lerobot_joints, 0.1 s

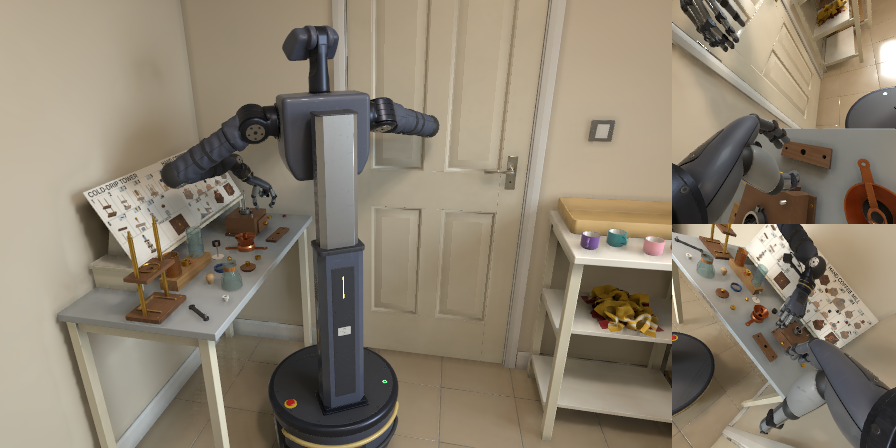R joints 61 60 -71 133 82 -58 -11, 360 -111 1047, 0 0 -100, 18 98 0, 96, tips 15 -12 123, 21 106 124, 4 106 125, -13 107 122, -28 104 102. L joints 24 57 -48 117 80 -58 -44, 379 173 916, 0 0 -100, -11 99 0, 43, tips 15 -18 124, 24 -76 126, 6 -76 125, -10 -41 66, -21 -39 60. Torso joints 805. Base. Camera -1477 403 1541, 89 -26 -36, -29 -96 -3
{"right_j1.pos": 60.8, "right_j2.pos": 59.7, "right_j3.pos": -71.0, "right_j4.pos": 132.9, "right_j5.pos": 81.8, "right_j6.pos": -58.4, "right_j7.pos": -11.3, "right_grip.pos": 100, "right_thumb_x.pos": 14.9, "right_thumb_y.pos": -12.0, "right_thumb_z.pos": 123.1, "right_index_x.pos": 21.1, "right_index_y.pos": 105.7, "right_index_z.pos": 124.2, "right_middle_x.pos": 4.0, "right_middle_y.pos": 106.3, "right_middle_z.pos": 125.3, "right_ring_x.pos": -12.5, "right_ring_y.pos": 106.7, "right_ring_z.pos": 121.6, "right_little_x.pos": -28.1, "right_little_y.pos": 104.4, "right_little_z.pos": 102.2, "left_j1.pos": 24.1, "left_j2.pos": 57.5, "left_j3.pos": -48.0, "left_j4.pos": 116.7, "left_j5.pos": 79.6, "left_j6.pos": -58.4, "left_j7.pos": -44.0, "left_grip.pos": 45, "left_thumb_x.pos": 15.3, "left_thumb_y.pos": -17.6, "left_thumb_z.pos": 124.4, "left_index_x.pos": 23.5, "left_index_y.pos": -76.0, "left_index_z.pos": 125.7, "left_middle_x.pos": 6.0, "left_middle_y.pos": -75.9, "left_middle_z.pos": 125.4, "left_ring_x.pos": -9.7, "left_ring_y.pos": -40.6, "left_ring_z.pos": 65.9, "left_little_x.pos": -21.2, "left_little_y.pos": -38.6, "left_little_z.pos": 59.9, "t1.pos": 804.8, "forward.pos": 0.0, "left.pos": 0.0, "turn_left.pos": 0.0}

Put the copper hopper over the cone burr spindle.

{"right_j1.pos": 60.8, "right_j2.pos": 59.7, "right_j3.pos": -71.0, "right_j4.pos": 132.9, "right_j5.pos": 81.8, "right_j6.pos": -58.4, "right_j7.pos": -11.4, "right_grip.pos": 100, "right_thumb_x.pos": 14.9, "right_thumb_y.pos": -12.0, "right_thumb_z.pos": 123.1, "right_index_x.pos": 21.1, "right_index_y.pos": 105.6, "right_index_z.pos": 124.3, "right_middle_x.pos": 3.9, "right_middle_y.pos": 106.3, "right_middle_z.pos": 125.3, "right_ring_x.pos": -12.6, "right_ring_y.pos": 106.7, "right_ring_z.pos": 121.6, "right_little_x.pos": -28.2, "right_little_y.pos": 104.3, "right_little_z.pos": 102.2, "left_j1.pos": 21.4, "left_j2.pos": 61.3, "left_j3.pos": -48.4, "left_j4.pos": 116.4, "left_j5.pos": 86.3, "left_j6.pos": -59.2, "left_j7.pos": -57.4, "left_grip.pos": 41, "left_thumb_x.pos": 15.3, "left_thumb_y.pos": -18.8, "left_thumb_z.pos": 124.4, "left_index_x.pos": 23.6, "left_index_y.pos": -74.8, "left_index_z.pos": 125.7, "left_middle_x.pos": 6.0, "left_middle_y.pos": -74.7, "left_middle_z.pos": 125.4, "left_ring_x.pos": -9.8, "left_ring_y.pos": -40.6, "left_ring_z.pos": 65.9, "left_little_x.pos": -21.2, "left_little_y.pos": -39.6, "left_little_z.pos": 59.4, "t1.pos": 804.8, "forward.pos": 0.0, "left.pos": 0.0, "turn_left.pos": 0.0}
